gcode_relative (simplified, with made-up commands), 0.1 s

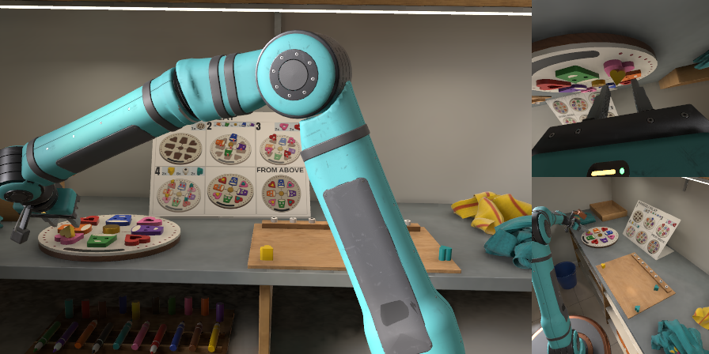R 166 807 67, 76 26 -60, -32 95 0, 37. Camera -779 -64 404, 90 39 -19, 40 -92 2

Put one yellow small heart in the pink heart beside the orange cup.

G91 G1 X-0.6 Y0.1 Z-1.5 A0.4 B-1.3 C0.3 S37.5
